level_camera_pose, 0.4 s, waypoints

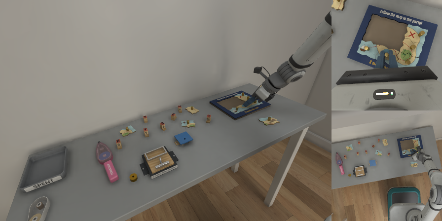R 357 435 696, -44 81 38, 66 0 75, 11. Camera 465, -5 53 84, 100 9 0
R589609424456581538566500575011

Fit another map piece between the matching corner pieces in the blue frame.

R589609424456581538566500575024
